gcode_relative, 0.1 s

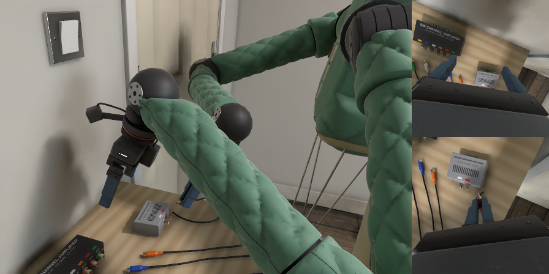R 433 420 40, 38 27 -88, 58 -82 0, 10. L 536 529 121, 36 6 -93, 14 -99 -1, 102. Camera 223 994 473, 26 -88 -41, -95 -31 5

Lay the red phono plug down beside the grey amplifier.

T1 G91 G1 X-2.6 Y7.7 Z-5.0 A-0.3 B0.1 C0.0 S0.0
T2 G91 G1 X0.0 Y-0.1 Z0.0
